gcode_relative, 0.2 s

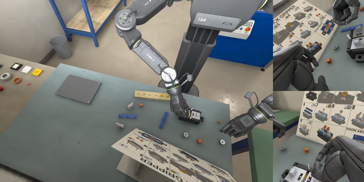R 533 -24 77, 0 66 -75, 100 4 3, 0, tips 15 32 90, 16 45 92, 6 37 55, -9 35 49, -18 35 45. L 564 131 80, 13 -18 -97, -68 70 -22, 13, tips 14 -21 91, 14 -58 91, 5 -37 63, -8 -34 55, -18 -33 50. Base. Camera 855 -162 677, -52 -17 -84, -30 95 -1

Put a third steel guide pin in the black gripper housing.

T1 G91 G1 X-0.2 Y-2.6 Z-3.9 A7.3 B0.9 C2.6 S0.0
T1 M100 (thumb) 0.9 1.2 0.8
